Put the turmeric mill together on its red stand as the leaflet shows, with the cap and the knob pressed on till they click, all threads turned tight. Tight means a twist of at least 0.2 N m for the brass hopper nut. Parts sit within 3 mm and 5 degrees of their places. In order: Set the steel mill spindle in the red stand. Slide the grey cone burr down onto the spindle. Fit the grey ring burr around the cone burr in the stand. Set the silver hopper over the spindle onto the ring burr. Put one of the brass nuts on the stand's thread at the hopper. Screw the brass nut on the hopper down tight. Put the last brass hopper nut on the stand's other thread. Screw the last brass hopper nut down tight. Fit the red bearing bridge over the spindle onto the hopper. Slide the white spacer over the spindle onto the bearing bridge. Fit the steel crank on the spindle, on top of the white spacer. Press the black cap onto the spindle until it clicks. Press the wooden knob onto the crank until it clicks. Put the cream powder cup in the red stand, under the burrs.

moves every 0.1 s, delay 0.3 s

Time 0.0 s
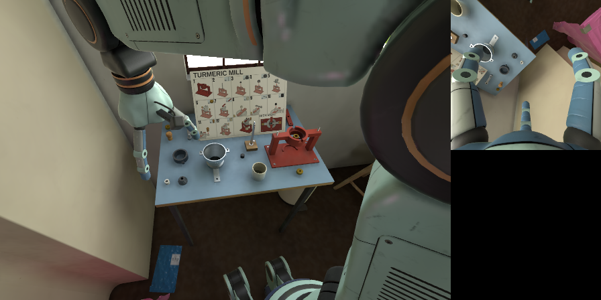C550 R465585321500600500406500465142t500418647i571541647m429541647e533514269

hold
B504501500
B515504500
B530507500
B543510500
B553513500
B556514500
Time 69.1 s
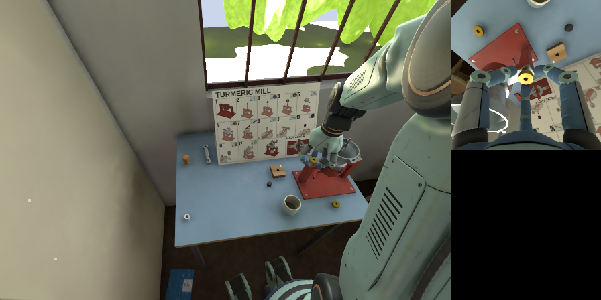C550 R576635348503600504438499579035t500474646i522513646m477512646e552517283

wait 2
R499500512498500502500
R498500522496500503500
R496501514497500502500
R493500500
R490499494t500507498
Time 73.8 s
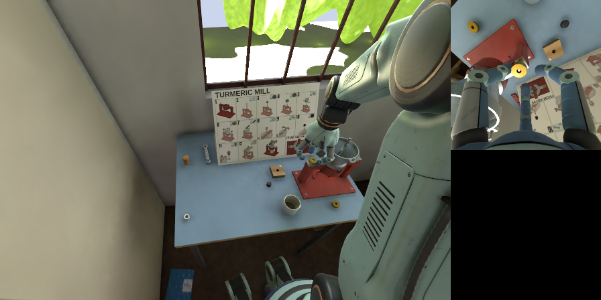C550 R573635351500600500438500579041t500466648i523513646m478512646e551519286

R502500482t500513496
R508500484t500506498
R510499492t500496501
R511500496t500494502
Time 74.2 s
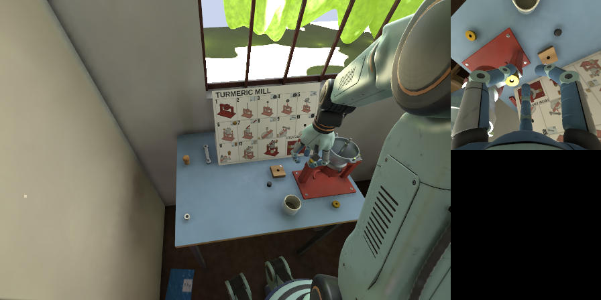C550 R570635347500600500439500579033t500478645i523513646m478513647e551517282

R512500494t500494502m500495499
R511500491m499490499
R509501492m501487498
R506501505m505484497
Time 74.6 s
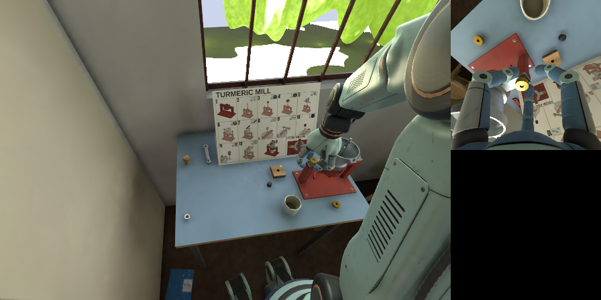C550 R574635343500600500438500579038t500476646i523513646m478522648e552516281

R503500521m509488496
R497500529m505496498
R493501527m501503500
R492500513m499505501
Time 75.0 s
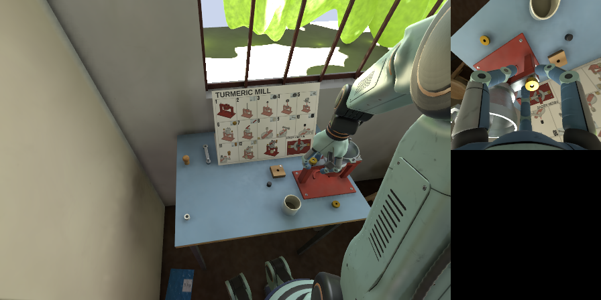C550 R577635345499600500438500579036t500474647i523513646m476510646e553517284

R492500498
R490500493t500506498m499502501
R487500493t500508498
R486500495t500511497
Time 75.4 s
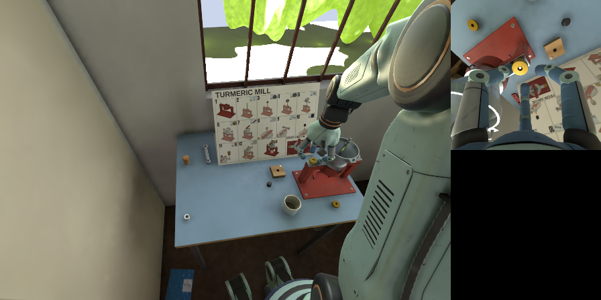C550 R575635353500600500438500579039t500468648i523513646m478512646e552519288

R488500496t500513497
R495500489t500515496
R502500482t500513496
R507500484t500506498
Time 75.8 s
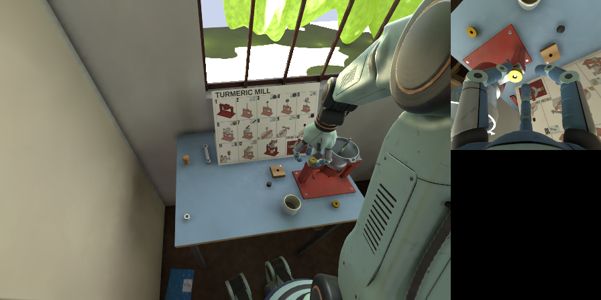C550 R570635350500600499438500579041t500467648i523513646m477513646e551518285

R510499492t500497501
R511500495t500494502
R512500494t500494502m500495499
R512500491m501492499
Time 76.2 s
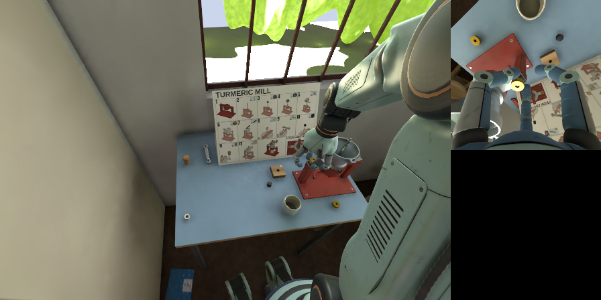C550 R572635344500600500438500579033t500481644i523513646m478518647e551516282

R509501492m503489498
R506501506m507486497
R503501519m509486497
R501500517m506489497
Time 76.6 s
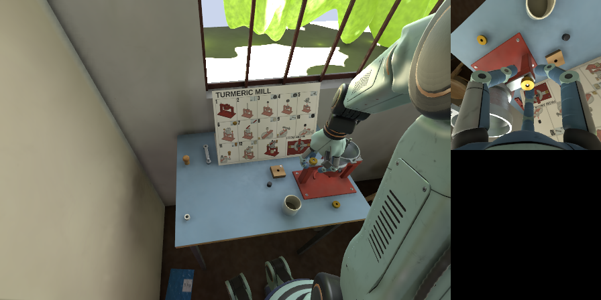C550 R576635342500600500438499579043t500474646i523513646m472523648e552516281

R501500507m500499500
Rm498504501
hold
R499500502m499504501
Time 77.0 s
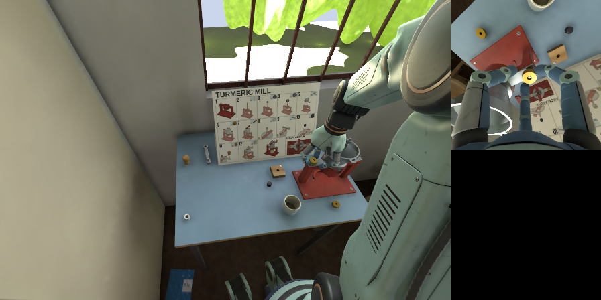C550 R577635348500600500438500579033t500474647i523513646m480507645e553518285

R496500511
R492500519
R492501511
R493501499
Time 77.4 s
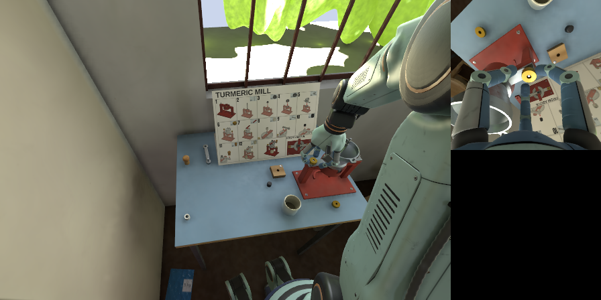C550 R577635349500600500439500579036t500474647i523513646m478512646e553519286

R490500493t500506498
R487500493t500507498
R486501496t500510497
R488500497t500512497
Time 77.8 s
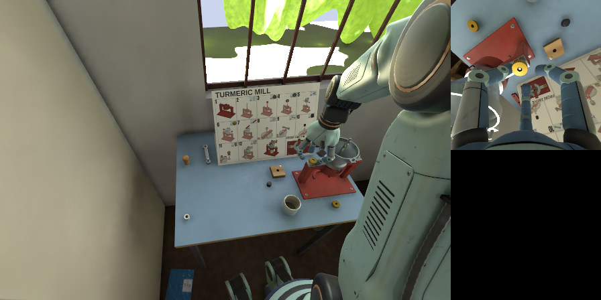C550 R574635352500600500438500579040t500468648i523513646m478513646e552519287

R495500489t500514497
R503500481t500512497
R508500484t500505498
R510500493t500497501
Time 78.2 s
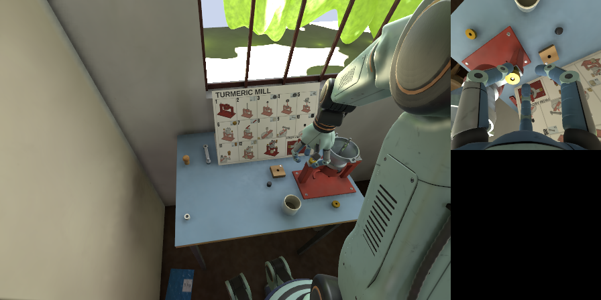C550 R570635349500600500439500579038t500471647i523513646m478513646e551517284

R511500496t500494502
R512500494m498493500
R511500491m499489499
R509501492m502486498
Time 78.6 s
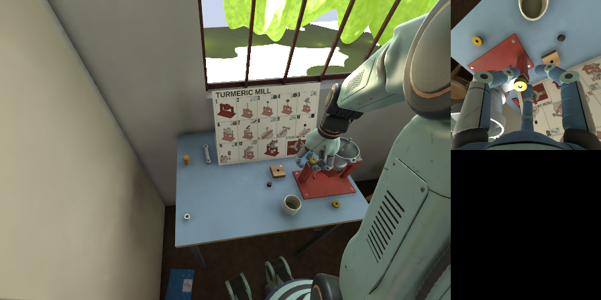C550 R573635344500600500438500579036t500478645i523513646m479521647e551516281

R506501505m507487497
R503501521m509490496
R497501530
R493500527m500502500
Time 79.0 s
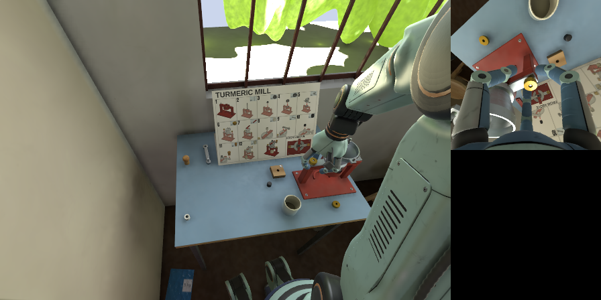C550 R577635342499600500438500579039t500474647i523513646m473514648e552517282

R492499512m499505502
R492500498
R490500493t500505498
R487500493t500508498
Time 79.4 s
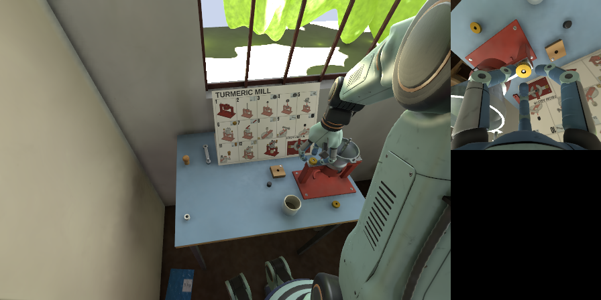C550 R575636353500600499438500579037t500470648i523513646m479509645e553520288

R486500495t500510497
R488500496t500513497
R495500489t500514496
R503500482t500512497
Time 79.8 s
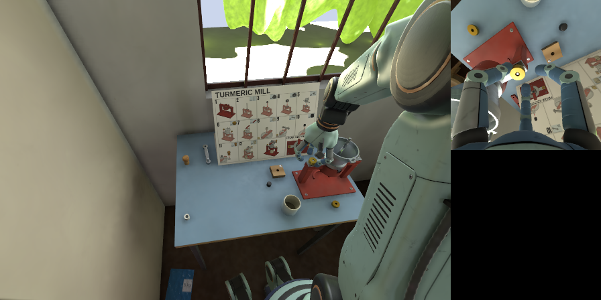C550 R572636350500600500438500579041t500466648i523513646m478513647e551518286

R508500484t500504499
R510499492t500496501
R511500495t500494501
R512501494t500495501m499492499
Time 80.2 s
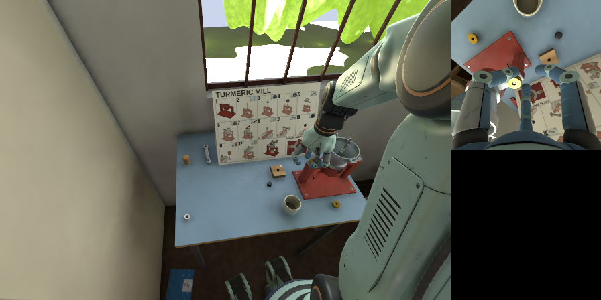C550 R571636345500600500438500579032t500480645i523513646m478514647e551516282

R511500491m499489498
R509501492m502486498
R506501505m507487497
R503500522m509490496
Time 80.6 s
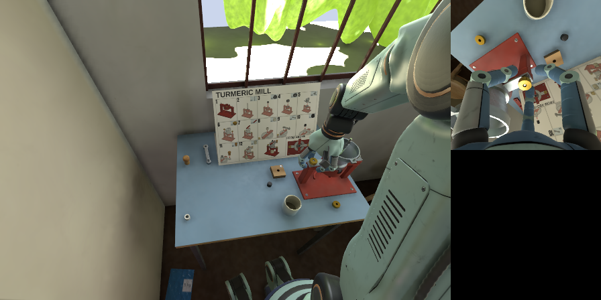C550 R575635343500600500438499579042t500475646i523513646m474523648e552516281

R497500529m505496498
R493501526m500502500
R491500512m499504501
R492500499t500502500m498504502
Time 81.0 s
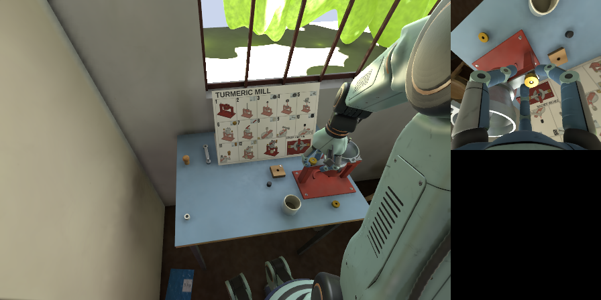C550 R577635348500600500438500579034t500474646i523513646m478509645e553519286

R490500493t500506499
R487500492t500508498
R486500495t500511497
R488500497t500512497
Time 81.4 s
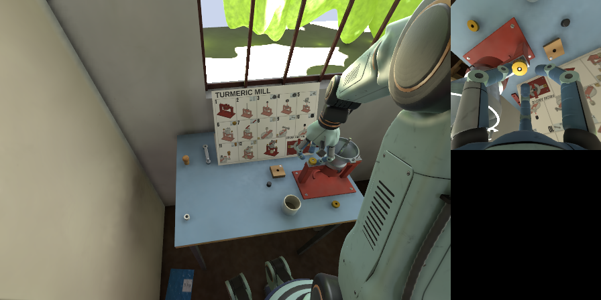C550 R574636352500600500438500579040t500467648i523513646m478512646e552519287

R495500489t500514497
R503500481t500512497
R508500484t500505498
R510499493t500497501
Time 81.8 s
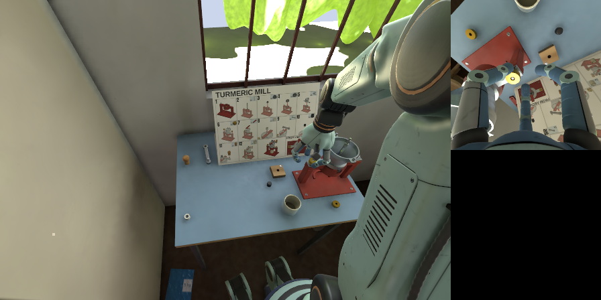C550 R570636349500600500439500579038t500472647i523513646m477513647e551517284

R511500495t500494501
R512501493t500495501m501495499
R511500491m501490498
R509500492m503486497
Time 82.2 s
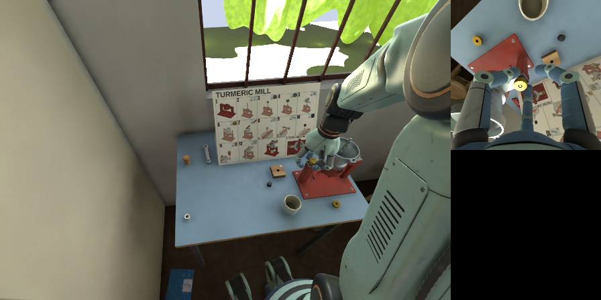C550 R573635344500600500438500579036t500478646i523513646m478520648e551516281

R506501505m507485496
R503501521m510488496
R497501529m506495498
R493500526m500502501
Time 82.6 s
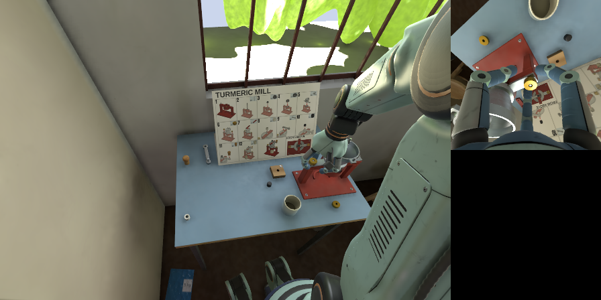C550 R577635342500600500438500579039t500475646i523513646m473514647e552517282

R492500513m498505502
R492500499t500502500m498505502
R490500493t500505499
R487500492t500507498
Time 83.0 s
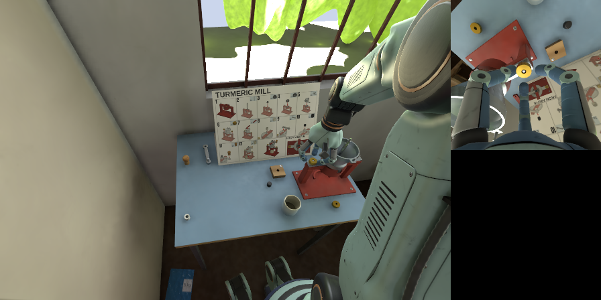C550 R575636353500600499438500579036t500470647i523513646m479509645e553520288

R486500495t500510497
R488500496t500512497
R495500489t500513496
R502500482t500512497
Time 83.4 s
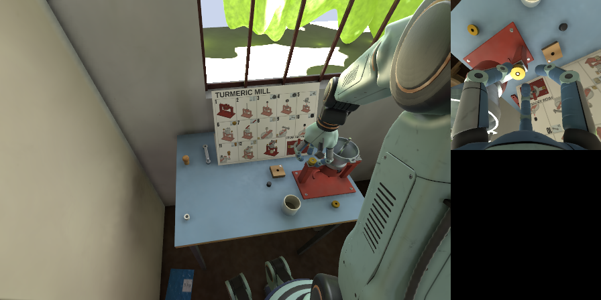C550 R572636350500600500438500579041t500466648i523513646m478512647e551518286

R508500484t500505499
R510499493t500497501
R511500495t500494501
R512500493t500495501m498493499
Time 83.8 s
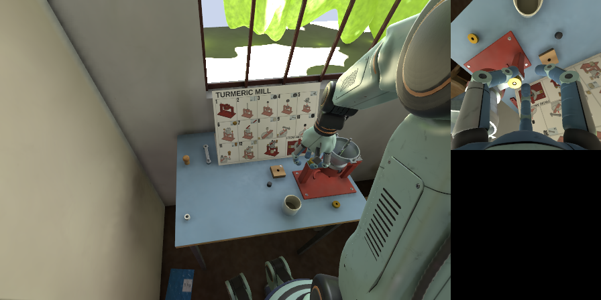C550 R571636345500600500438500579033t500480645i523513646m478514647e551516282

R512500491m499490499
R509501492m502486498
R506501506m507487497
R503500520m509489496
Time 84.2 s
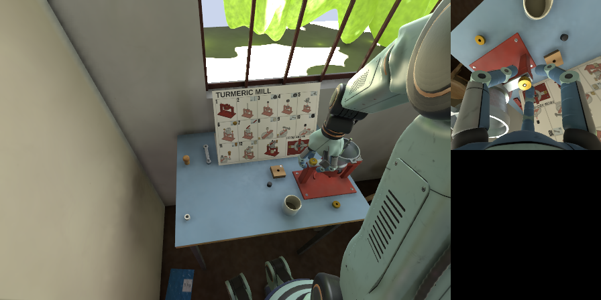C550 R575635343500600500438499579042t500475646i523513646m474524648e552516281

R501501518m505496498
Rm500502500
Rm499505501
hold
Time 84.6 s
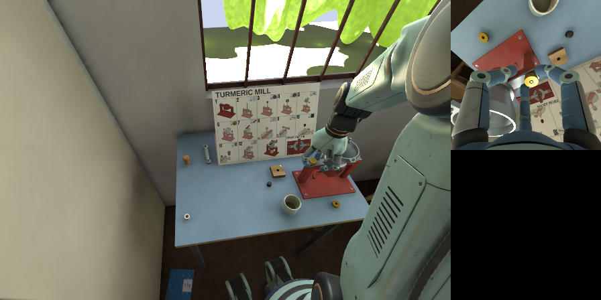C550 R577635347500600500438500579034t500474646i523513646m478509645e553518285

R500500502m499502501
R496500512
R492499519
R491500511
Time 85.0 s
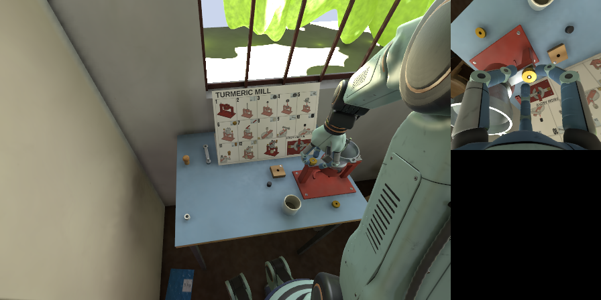C550 R577636348500600500439500579036t500474646i523513646m478512646e553518285

R492500499t500502500
R490500493t500506499
R487501492t500508498
R486500495t500511497
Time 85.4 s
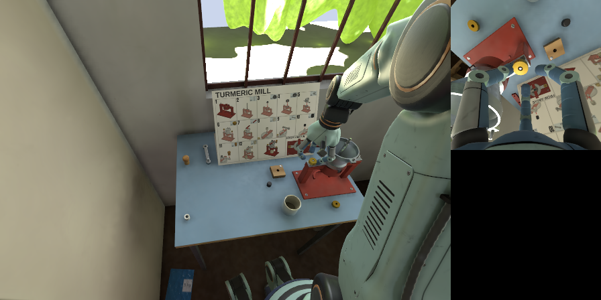C550 R575635352500600500438500579040t500468648i523513646m478513646e552519287

R488500497t500513497
R495500489t500513496
R502500481t500511497
R508500484t500504498
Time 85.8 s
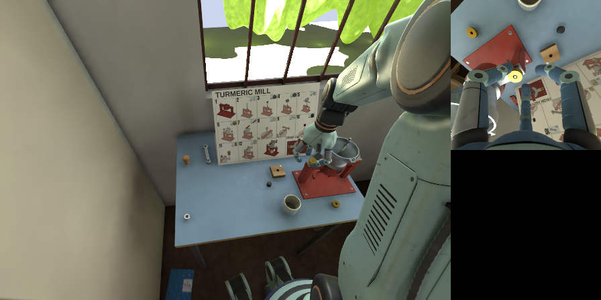C550 R570635349500600500438500579040t500468648i523513646m478513646e551518285

R510500493t500496501
R511500496t500494502
R512500494m500495500
R512500491m499492500
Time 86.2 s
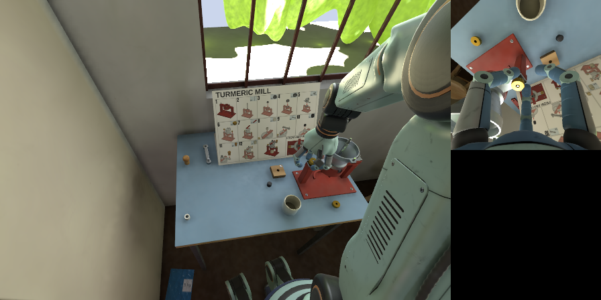C550 R572635344500600500438500579034t500480645i523513646m478518647e551516282

R510501492m499487499
R508501505m500482498
R505501520m503478497
R499501528m505484497
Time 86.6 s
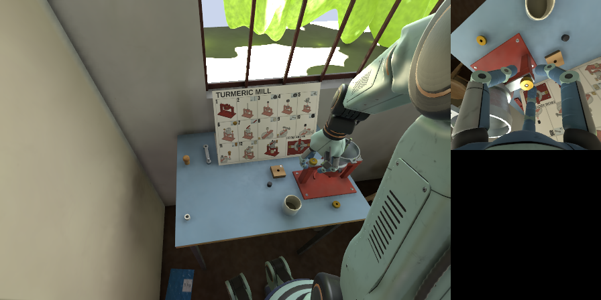C550 R576635342499600501438499578043t500475647i523513646m477529648e552516280

R493500526m501497500
R491500513m500503501
R492500499m499506501
R490500494t500506498
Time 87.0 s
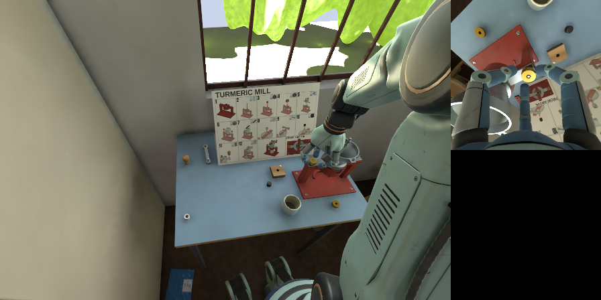C550 R576635351500600500438500579034t500474647i523513646m478507645e553519288

R488500493t500508498
R486500495t500511497
R488500496t500513496
R495500489t500514496
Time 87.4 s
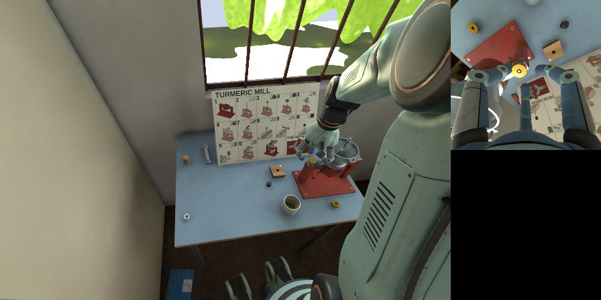C550 R573636351500600500438500579041t500466648i523513646m478513646e551519286

R502500481t500512496
R507500484t500504499
R510499493t500496501
R511500496t500494502
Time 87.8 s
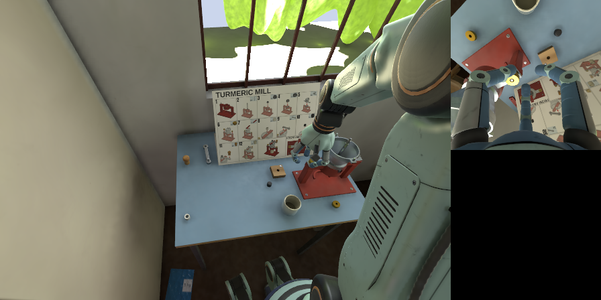C550 R570636346500600500439500579033t500478645i523513646m478513646e551517282

R512501494t500495502m500495500
R512500491m498489499
R510500492m499484499
R507501505m501480498
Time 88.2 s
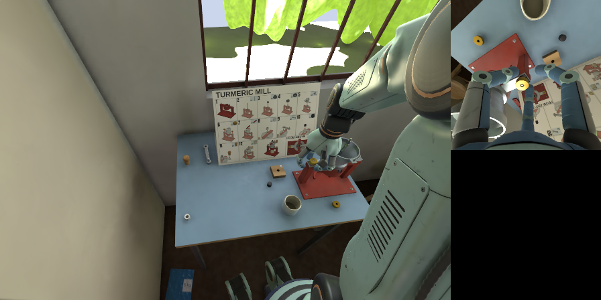C550 R574635343500600500438500579038t500476646i523513646m479523647e552516281

R504501518m507482497
R502501517m506492497
R501500507m502502500
Rm500505501
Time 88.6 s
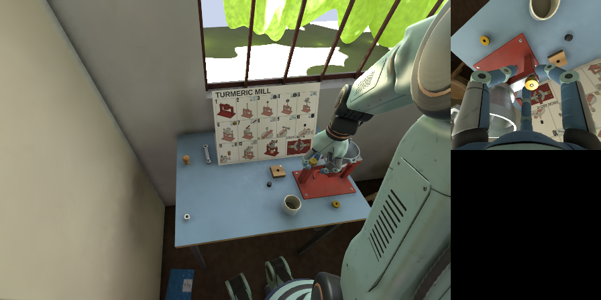C550 R577635345499600500438500579037t500474647i523513646m475511647e553517284

Rm499506501
R499500500500499499500m501502500
R495501500500490494500t500501500i499499500m500501500
R492501499500481490500
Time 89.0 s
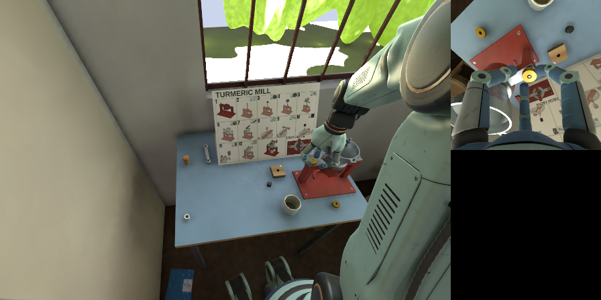C550 R577635348500600500438500579035t500474647i523513646m478511646e553518285

R494501500500476493500
R498500500499478497500
R500500500499487499500
R500500500499495500500
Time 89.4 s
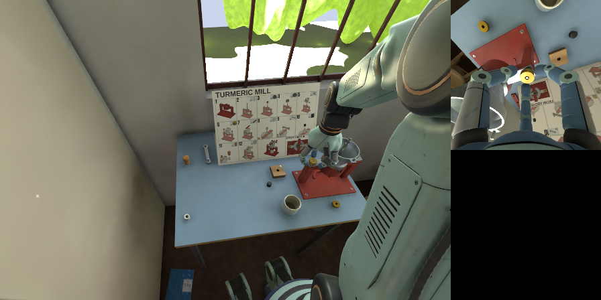C550 R576636347509600501425506565034t500475647i522513646m479512646e551517284

hold
hold
Rt500505500i496498500m504498500
hold
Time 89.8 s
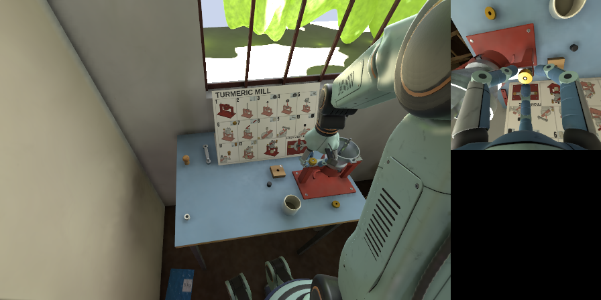C550 R575636347510599501415508551034t500475647i522512646m478512646e550517284

Rt500505500i496498500
Rt500504500i496498500m504498500
Rt500501500i496498500m504498500
Rt500504498i496498498m504498498
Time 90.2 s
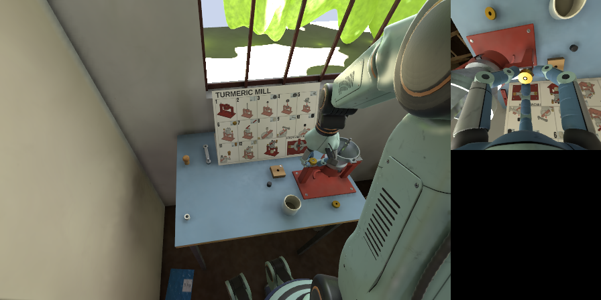C550 R575636347510599501415508552026t500480647i519511646m482511646e550517284

Rt500515492i483490490m517490490
Rt500525485i472484479m528484479
Rt500528483i469482475m531481475
R500499500501502500500t500523487i475485482m525484482
R500499500501504500500
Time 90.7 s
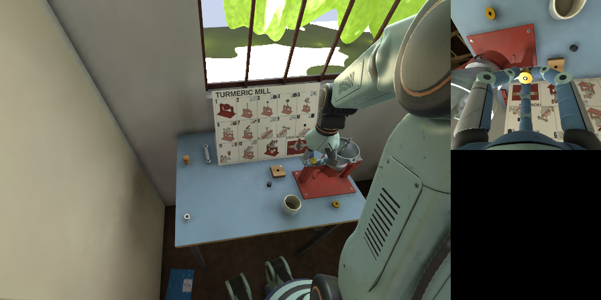C550 R575636347510599501415508552019t500482646i515509645m485509645e550517284

R500499500501505500500t500523487m525483481
R500499500500506500500
R500499500500506500500
R500499500501505500500
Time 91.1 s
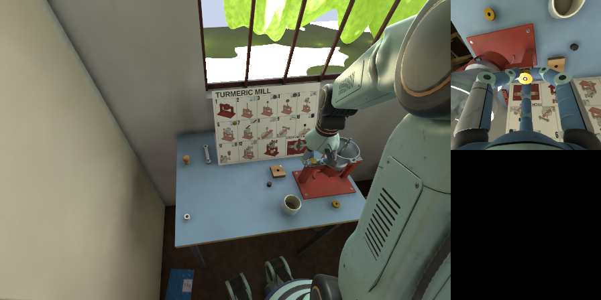C550 R576636347510599501417508555018t500482646i514508645m486510645e550517283

R500499500501505500500m524481481
R500499500501506500500
R500499500500506500500
R500499500500505500500t500525486i472486481m524479480
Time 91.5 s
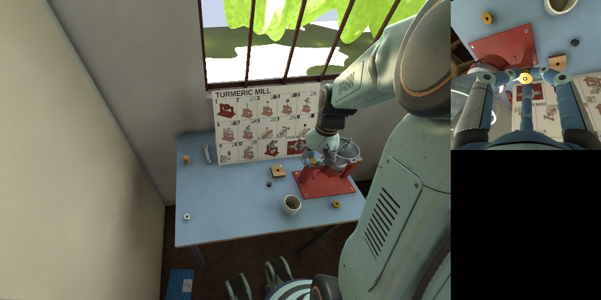C550 R575636347510599501422507562018t500482646i514508645m487511645e550517283

R500499500501503500500t500528483i469485476m527476475
Rt500530480i466483472m530475471
Rt500531479i465483471m531474469
hold
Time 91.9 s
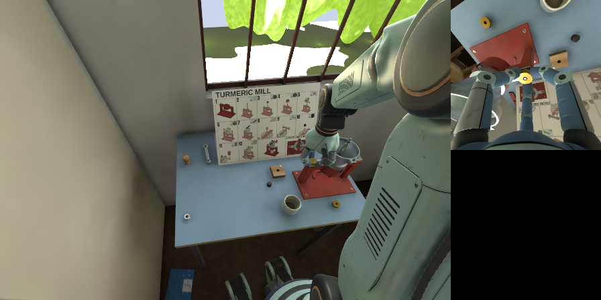C550 R575636347510599501427507568018t500482646i515507645m487511645e550517283

Rm530473470
hold
R500498500
hold
Ri465484472m529472470
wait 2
R501498500500503500500
R501498500500505500500m529471469
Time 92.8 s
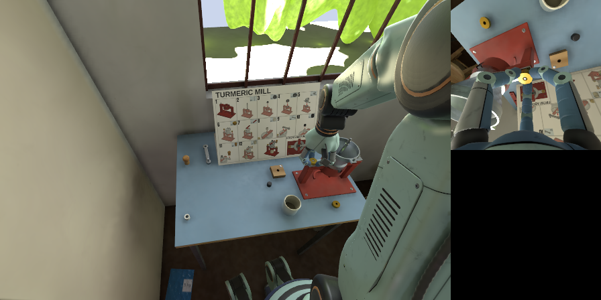C550 R575636347510599501427506568017t500483645i514507644m487511645e550517283

R500498500501506500500i466484473
R500498500501507500500
R500498500501507500500i465484472m533478471
R500498500501506500500i466483472m534480471
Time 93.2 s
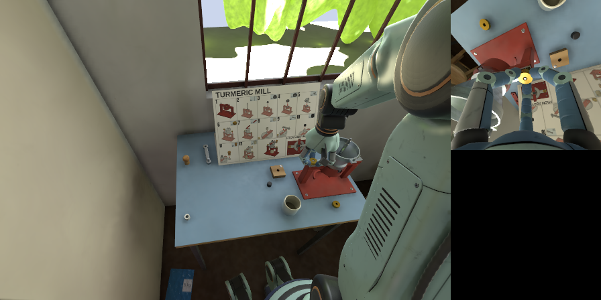C550 R576636347510599501431506572017t500483645i514507645m484505645e550517283

R500498500501506500500
R500498500500506500500m534481471
R500498500500507500500
R500498500501506500500i466482472m534481470
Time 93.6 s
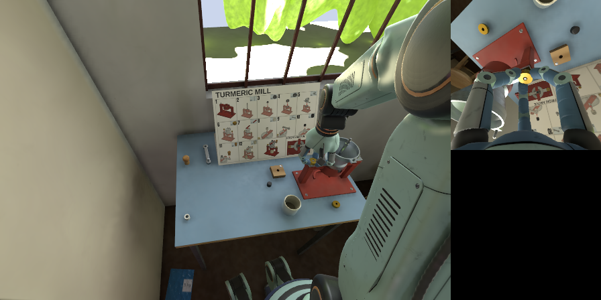C550 R575636347510599501438505578017t500483645i514508645m483504645e550517283

R500498500501504500500
hold
hold
Rt500524486i472487480m528484479
